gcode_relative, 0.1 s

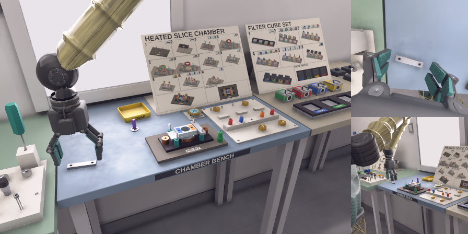R 795 -59 33, 0 0 -100, -76 -65 0, 92. Base. Camera 298 285 440, 44 -76 -48, -87 -49 -2

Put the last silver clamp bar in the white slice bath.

G91 G1 X0.0 Y0.1 Z-6.2
